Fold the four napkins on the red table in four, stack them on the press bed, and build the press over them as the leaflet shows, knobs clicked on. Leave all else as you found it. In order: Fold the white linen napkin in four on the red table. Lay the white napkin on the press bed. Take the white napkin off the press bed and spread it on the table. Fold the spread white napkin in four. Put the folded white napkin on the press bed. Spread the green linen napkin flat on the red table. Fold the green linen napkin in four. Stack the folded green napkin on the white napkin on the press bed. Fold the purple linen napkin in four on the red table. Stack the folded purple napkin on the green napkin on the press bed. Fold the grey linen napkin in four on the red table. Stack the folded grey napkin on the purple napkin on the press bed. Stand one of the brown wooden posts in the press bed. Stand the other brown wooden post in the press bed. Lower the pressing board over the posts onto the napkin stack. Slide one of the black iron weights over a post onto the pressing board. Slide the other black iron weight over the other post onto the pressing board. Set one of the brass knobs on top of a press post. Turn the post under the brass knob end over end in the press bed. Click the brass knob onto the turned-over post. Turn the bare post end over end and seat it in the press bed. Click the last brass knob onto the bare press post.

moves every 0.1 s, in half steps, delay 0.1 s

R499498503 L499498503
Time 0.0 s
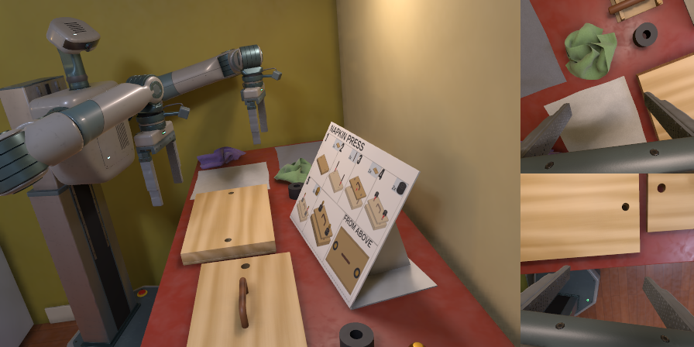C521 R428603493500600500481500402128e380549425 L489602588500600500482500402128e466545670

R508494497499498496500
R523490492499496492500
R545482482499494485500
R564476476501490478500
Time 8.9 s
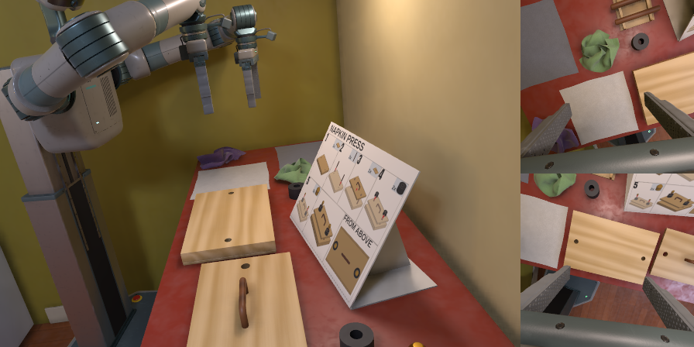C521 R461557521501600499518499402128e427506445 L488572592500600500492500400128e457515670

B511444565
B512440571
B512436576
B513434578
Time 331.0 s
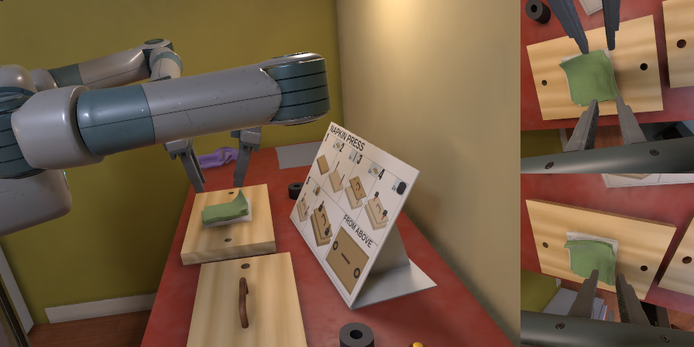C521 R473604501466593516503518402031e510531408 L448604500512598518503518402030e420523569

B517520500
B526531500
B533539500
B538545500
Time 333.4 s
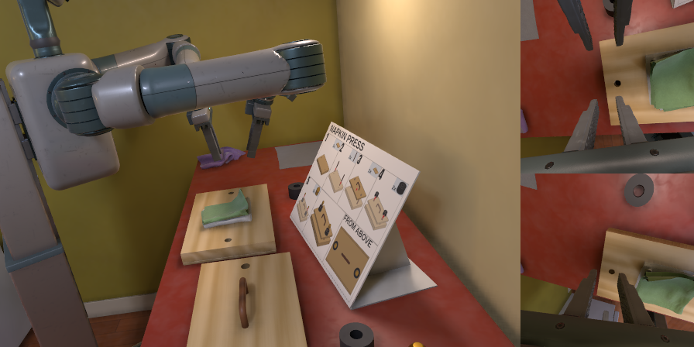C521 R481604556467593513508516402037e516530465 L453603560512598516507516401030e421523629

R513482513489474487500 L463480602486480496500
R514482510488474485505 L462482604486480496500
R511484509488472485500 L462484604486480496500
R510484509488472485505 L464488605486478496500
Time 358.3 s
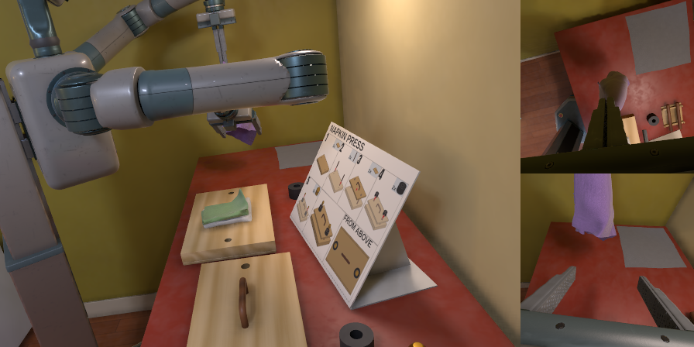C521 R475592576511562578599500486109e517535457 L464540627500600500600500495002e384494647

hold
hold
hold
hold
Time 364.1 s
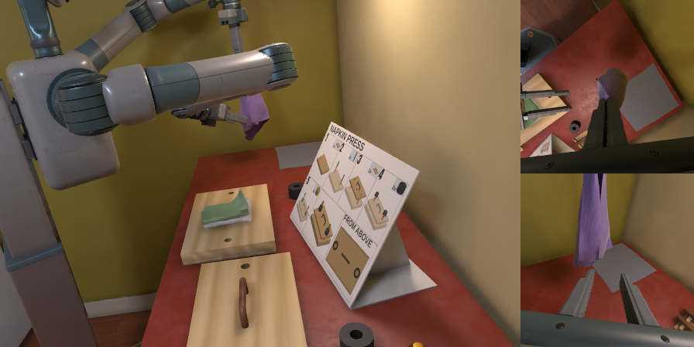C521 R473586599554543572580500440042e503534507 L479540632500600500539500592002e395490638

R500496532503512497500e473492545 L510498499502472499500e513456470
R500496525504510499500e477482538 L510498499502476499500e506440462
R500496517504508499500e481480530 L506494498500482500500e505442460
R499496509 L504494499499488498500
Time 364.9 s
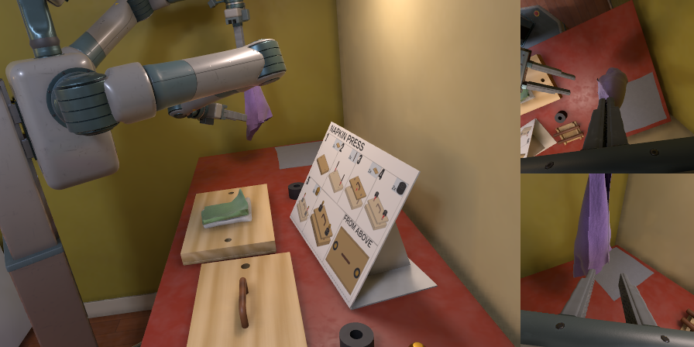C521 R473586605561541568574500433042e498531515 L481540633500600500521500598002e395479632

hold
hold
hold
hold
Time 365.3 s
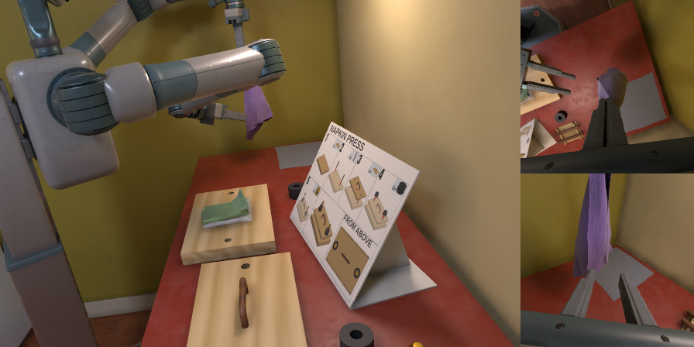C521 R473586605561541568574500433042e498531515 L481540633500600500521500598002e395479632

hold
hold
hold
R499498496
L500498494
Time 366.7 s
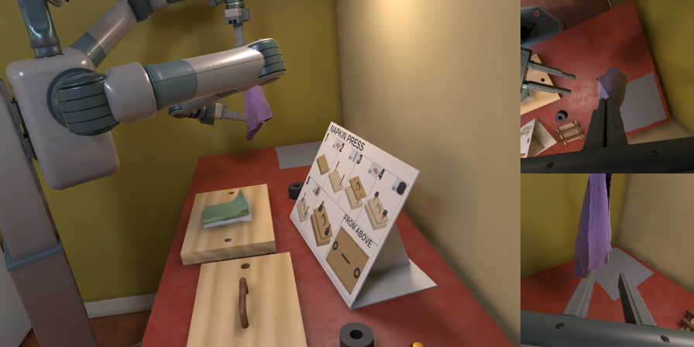C521 R474586606561541568574500433036e498530516 L481541632500600500521500598002e396479632

R529506522500506500500e496494506
R531510523500508500500e498504505
R533512527500508500496e498510505
R532510525500508500500e494510508
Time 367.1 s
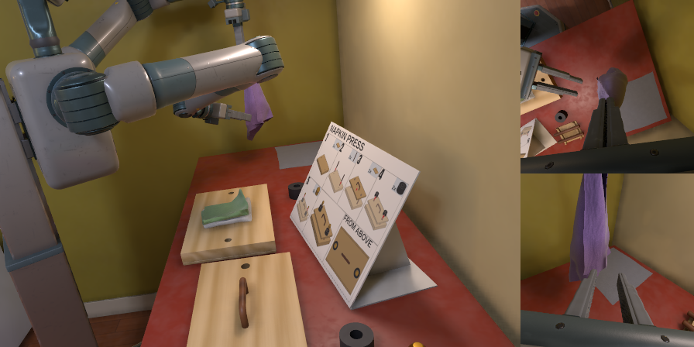C521 R479588610564541565571500430032e497530517 L481540632500600500521500598002e395478632

R529508522500506500500e496510506
R523504517500506500500e499510503
R517502513
hold
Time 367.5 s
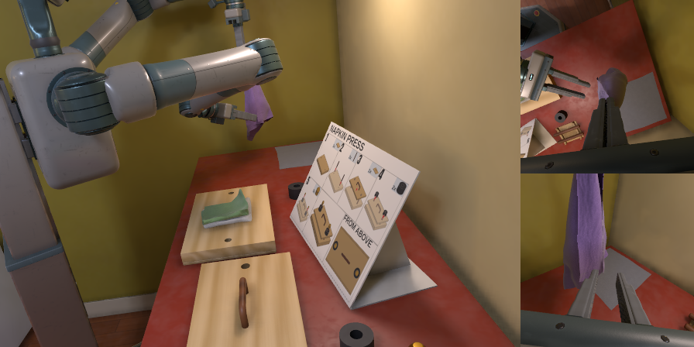C521 R483589614567541562568500427032e496531518 L481540632500600500521500598002e395479632

hold
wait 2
R503502501
R508504506
R514506510
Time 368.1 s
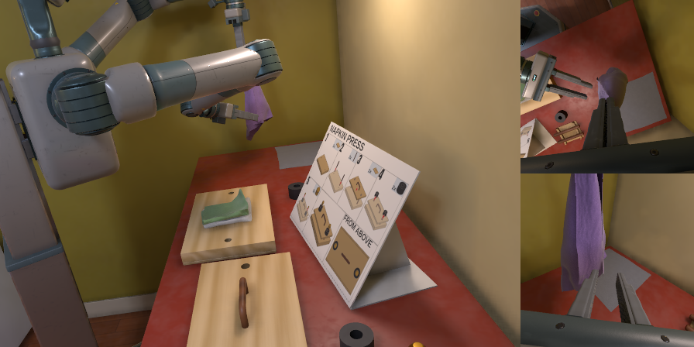C521 R484590615567541562568500427032e496532518 L481540632500600500521500598002e395479632

R518506515
R520508516
R521508518
R521510518
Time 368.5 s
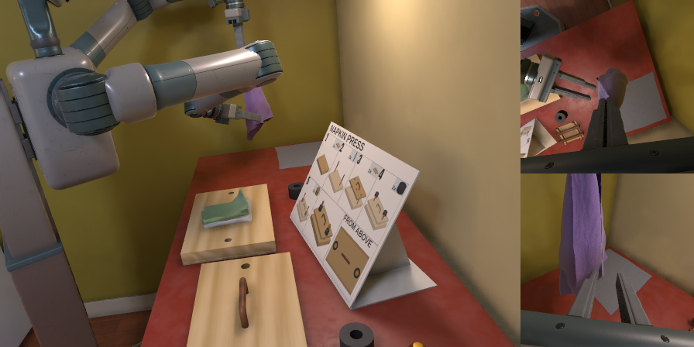C521 R487591618567541562568500427032e496533519 L481540632500600500521500598002e395479632

R521508518
R519508517
R518506515502502499500
R515506512
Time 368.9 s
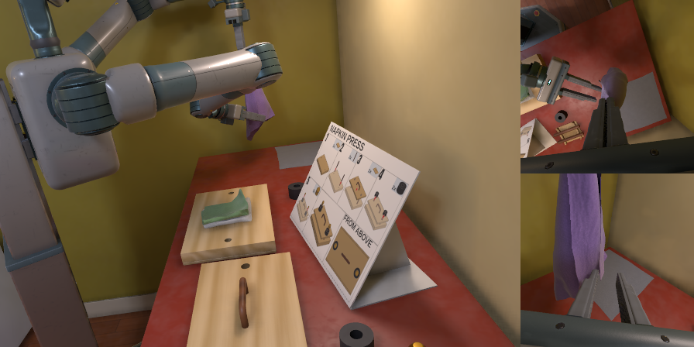C521 R491593621567541562568500427032e496534519 L481540632500600500521500598002e395479632

R511504509
hold
hold
hold
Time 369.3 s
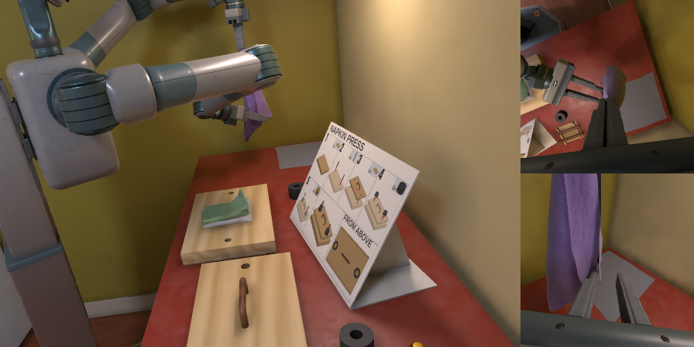C521 R493594623567540562568500426032e495535519 L481540632500600500521500598002e395479632

R499498498
hold
hold
hold
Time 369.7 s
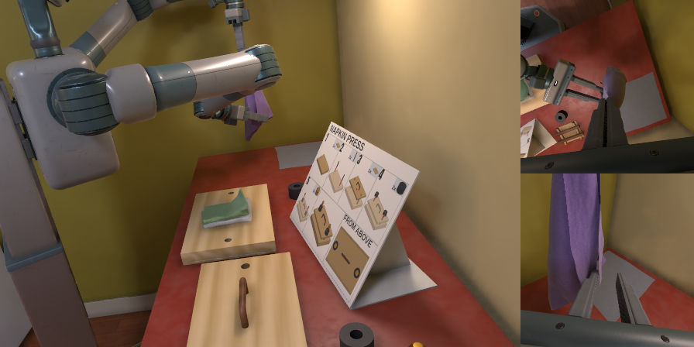C521 R493594623567540562568500426032e495535520 L481540632500600500521500598002e395479632

hold
hold
hold
hold
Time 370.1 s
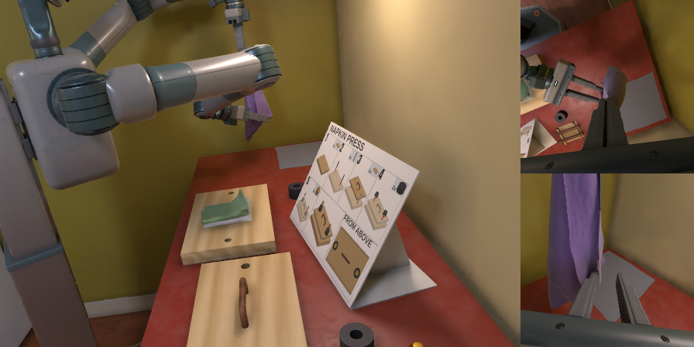C521 R493594623567540562568500426032e495535520 L481540632500600500521500598002e395479632

hold
hold
hold
hold
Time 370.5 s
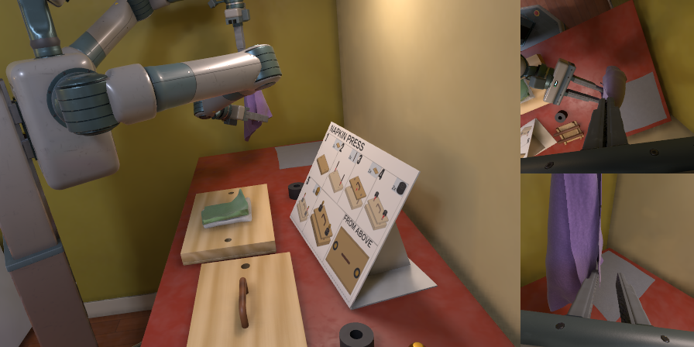C521 R493594623567540562568500426032e495535520 L481540632500600500521500598002e395479632

hold
hold
hold
hold
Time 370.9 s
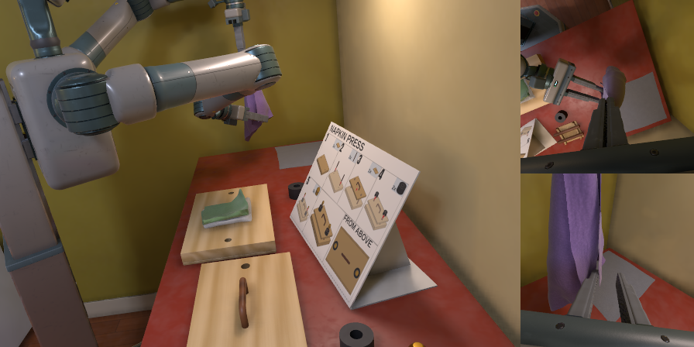C521 R493594623567540562568500426032e495535520 L481540632500600500521500598002e395479632

hold
hold
hold
hold
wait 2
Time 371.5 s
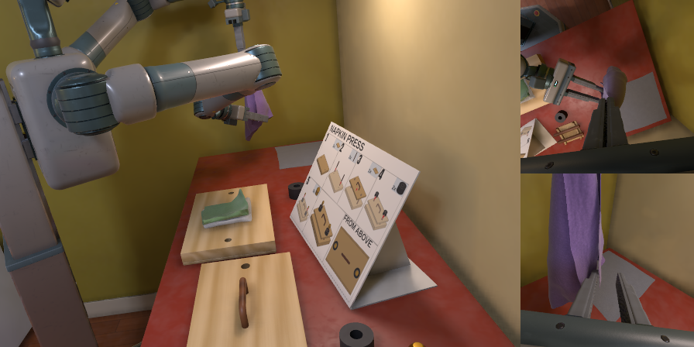C521 R493594623567540562568500426032e495535520 L481540632500600500521500598002e395479632

hold
hold
hold
hold
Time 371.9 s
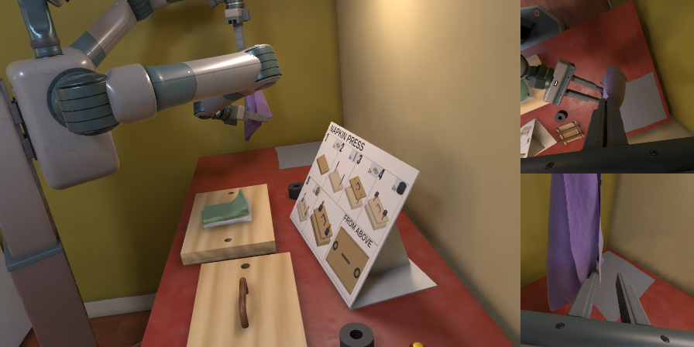C521 R493594623567540562568500426032e495535520 L481540632500600500521500598002e395479632

hold
R501498497500500500497
R504500499500498500496
R507500502
R507502502500498500497
R506500504
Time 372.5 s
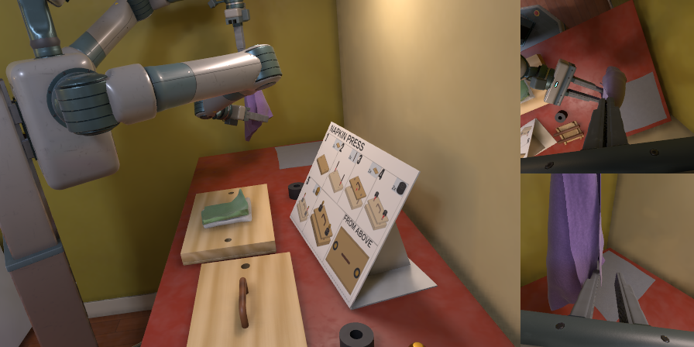C521 R493594624567541562568500427025e496535519 L481540632500600500521500598002e395479632

R503500503500500500492
R499498504
R498498505500500500494
R496498506
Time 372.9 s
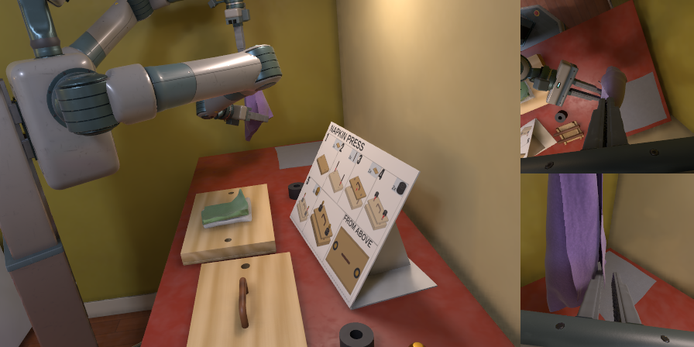C521 R494595625567541562568500427011e495535520 L481540632500600500521500598002e395479632

R493498504
R492498503
R492498503
hold
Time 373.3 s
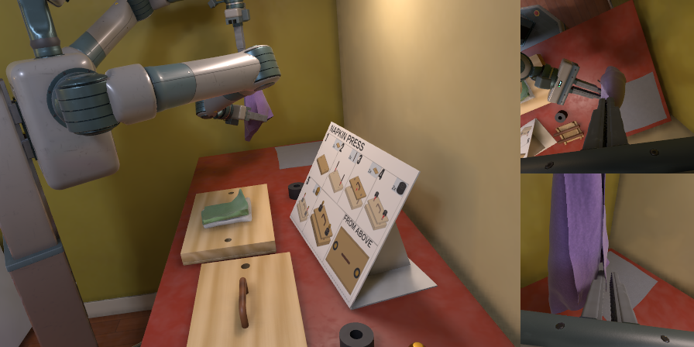C521 R493595626567541562568500427011e494535521 L481540632500600500521500598002e395479632

R497498499500500500503
R499498496500500500503
R499498496500500500495
hold
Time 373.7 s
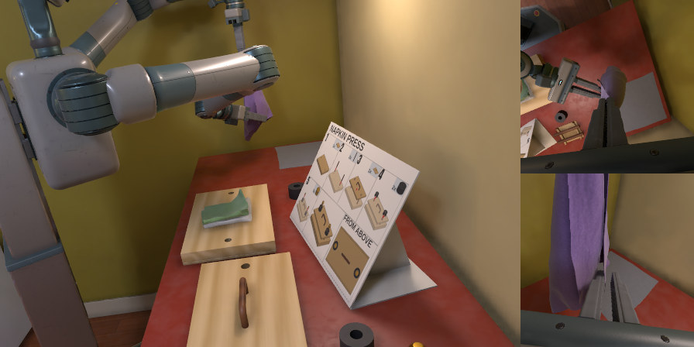C521 R493595626567541562568500427007e494535521 L481540632500600500521500598002e395479632

hold
hold
hold
hold
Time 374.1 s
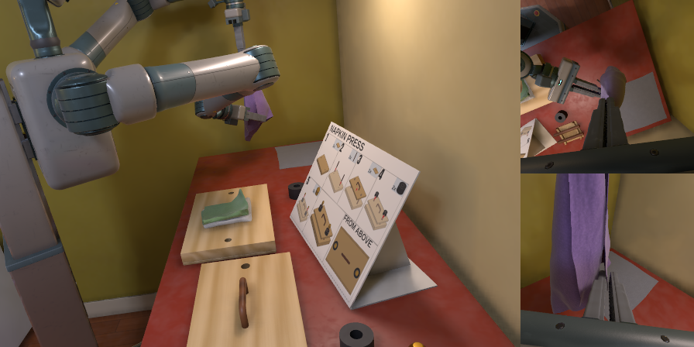C521 R493595626567541562568500427007e494535521 L481540632500600500521500598002e395479632

hold
R501498497500500500493
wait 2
R499496496
hold
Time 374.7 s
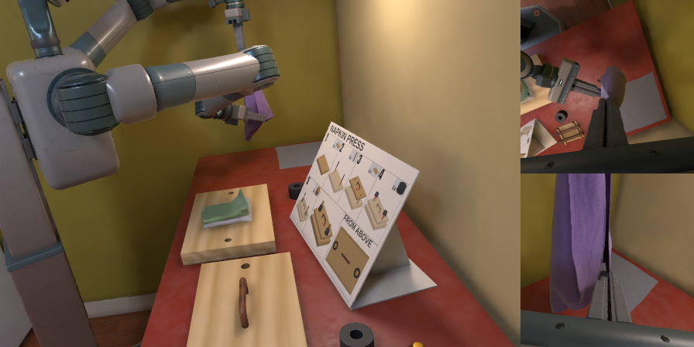C521 R493595626567541562568500427002e494535521 L481540632500600500521500598002e395479632

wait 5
R497496486497498503500 L499498496500506500500
R496494476494494506500 L499500498500512500500
R495488460491490510500 L499502498501520502500
R493486449487488513500 L501502497503528501500
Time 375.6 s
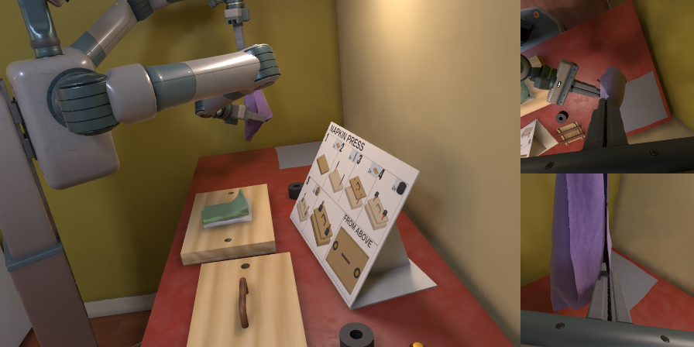C521 R492594624565544563570500428002e496533518 L481541633500600500525500597002e396479632

R492482441486486513500 L502504499502532499500
R492482441484486514500 L504504499502534499500
R493480443484486514500 L503506501500532500500
R494480445482486517500 L503508501500532500500
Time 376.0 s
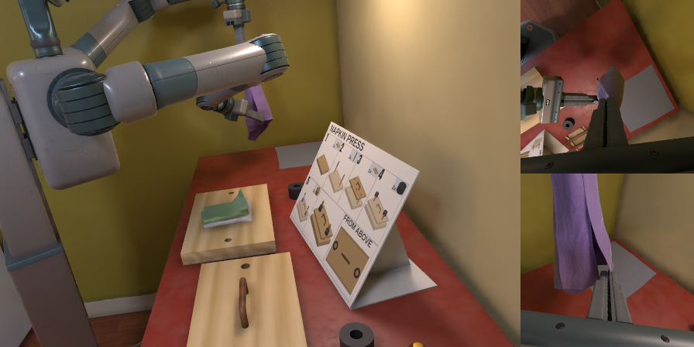C521 R491592615556553563575499434002e502526509 L482542633500600501542500591002e396481633

R494478447482486517500 L504510501500534500500
R496474446482484515500 L504510501500534500500
R496474446479484513500 L504510501500534500500
R498470446479482513500 L504512501500534500500e515514499
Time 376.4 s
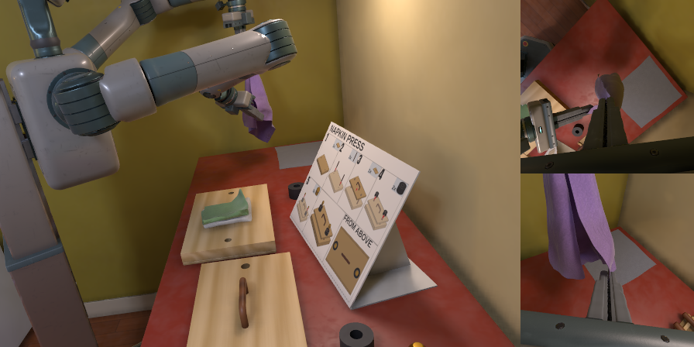C521 R491588607546564562580500440002e506517499 L483544634500600500558500581002e397484634

R499470448477482514500 L507514502500534500500
R499466449477482514500 L507516502500534500500
R502464451479482513500 L509518501500532500500
R501464453479482513500 L509518501502534499500
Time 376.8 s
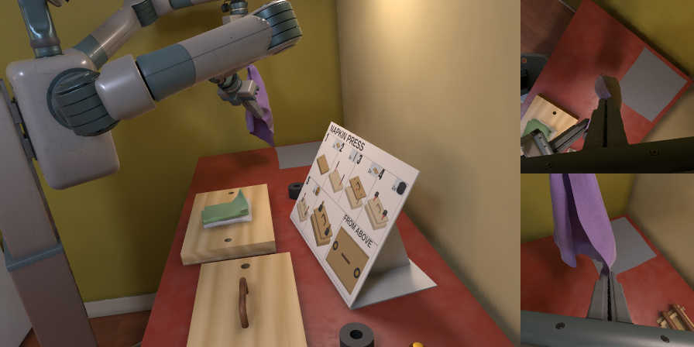C521 R491584599535574557586499449002e508508489 L484546634500600500573500569002e399486634

R501464455479484513500 L508518499502534499500
R501464455479484512500 L508520499500534500500
R500464458479482512500 L508520497500532500500
R501464460476482510500 L508520499500532500500
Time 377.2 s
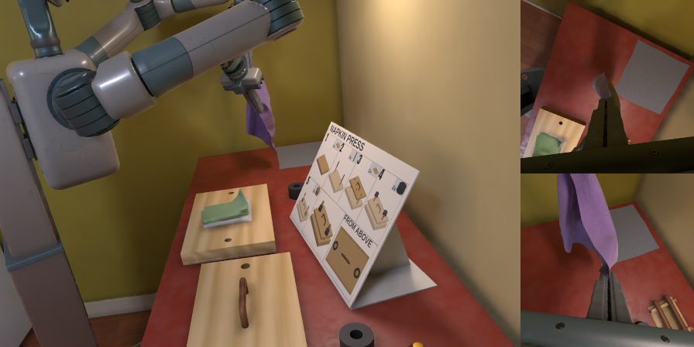C521 R491578591524583550590500457002e508500481 L486550635500600500585500553002e400489635

R502464463475480508500 L510520499500534500500
R500464464477480506500 L510522499500534500500
R501464466477480506500 L510524499500534500500e518518496
R501462466477482508500 L510524499499534498500
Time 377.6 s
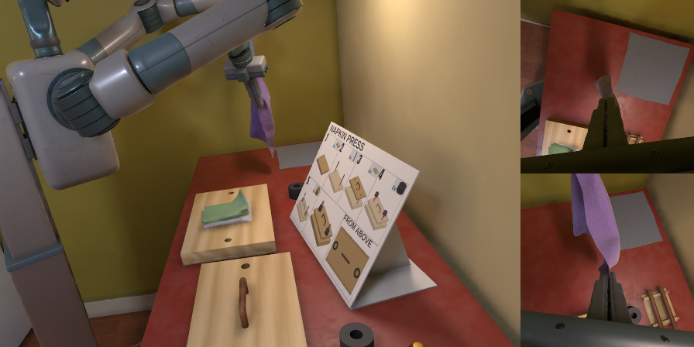C521 R492572585515590541595499468002e507496478 L488553635500600500593500536002e402492635

R501462466477482508500 L510526499500534500500
R502462468477482508500 L508526499500532500500
R501464472479482505500 L508524499500530500500
R502466476480482505500 L508522497500528500500
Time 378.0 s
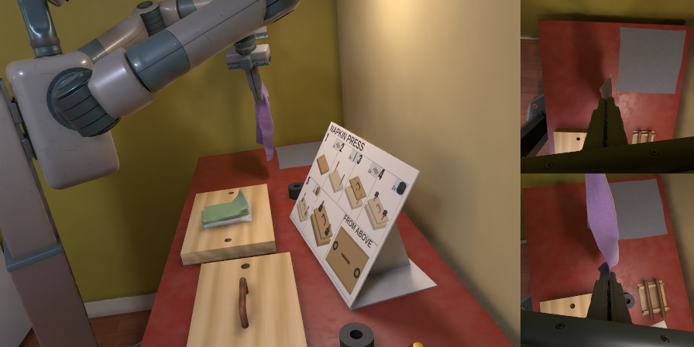C521 R493566580507595530597499478002e507493478 L490558635500600500598500518002e404494635

R500472481482486504500 L506518498500524500500
R499478485487488505500 L505514496502518499500
R499486490 L503508497501512497500
hold
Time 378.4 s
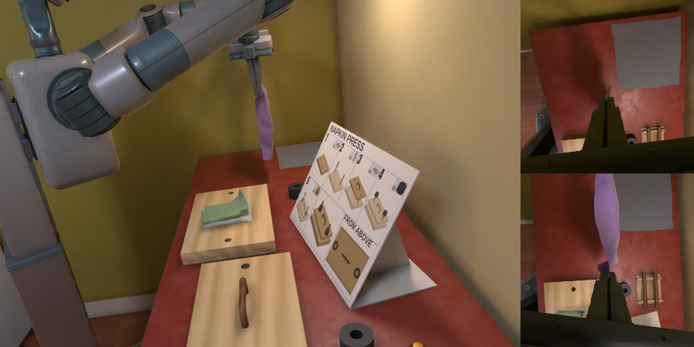C521 R493562577503598521599500485002e506492479 L491561635500600500600500505002e405497635

hold
L497498499
hold
hold
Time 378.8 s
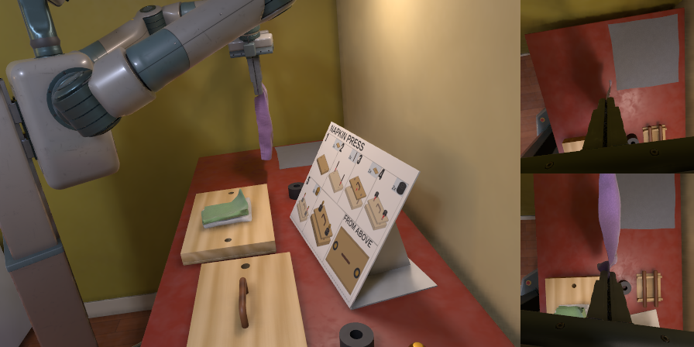C521 R493562577502598521599501486002e506492479 L491562635501600501600499503002e405497636

hold
hold
hold
hold
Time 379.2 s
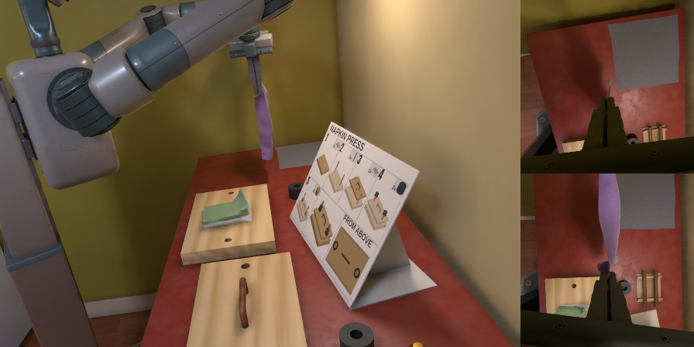C521 R493562577502598521599501486002e506492479 L491562635501600500600499503002e405497636

L496498499
hold
hold
hold
hold
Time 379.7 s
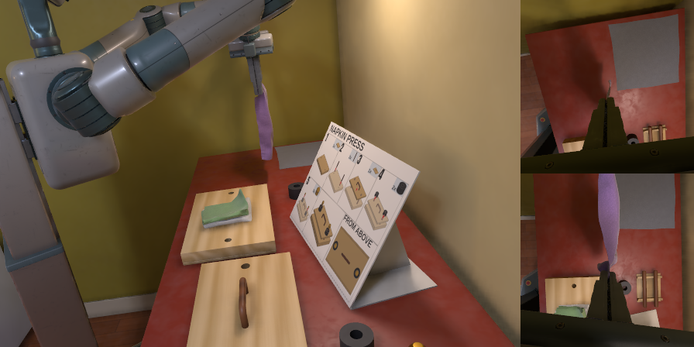C521 R493562577502598521599501486002e506492479 L491562635501600500600499503002e405497636

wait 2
R501500496e498498505 L500498500
R502502495 L502500499
R504504494 L503504501501500502500
R504506492499500498500 L504506501
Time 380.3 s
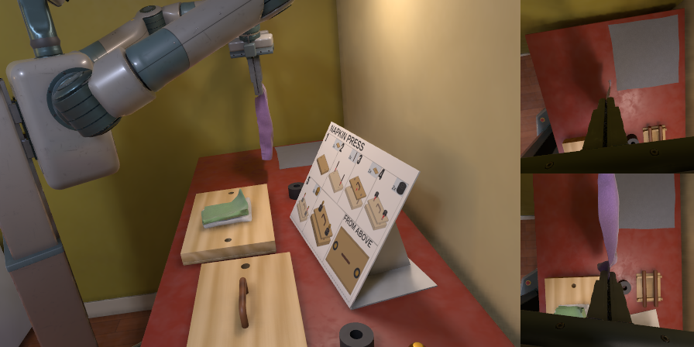C521 R494562577502598521599501486002e505491479 L491562635501600500600499503002e405497636

R506506492 L505508502
R506508492 L507508502
R506508492 L505508502
R506508492 L505506502
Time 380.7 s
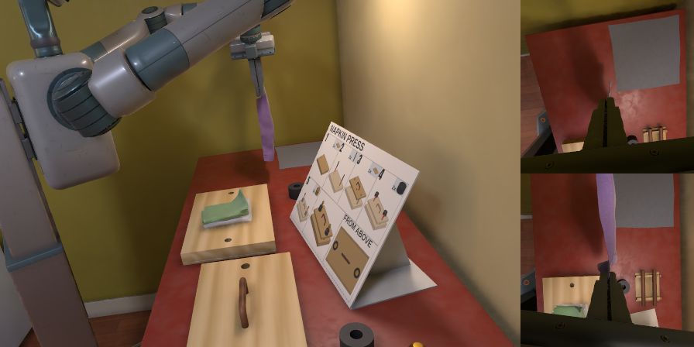C521 R495564576503598520599500486002e506492478 L492564636500600501600500503002e407499635

R506506492 L505506502500500500500
R506506492 L505504502
R504504492 L504504501
R502502495
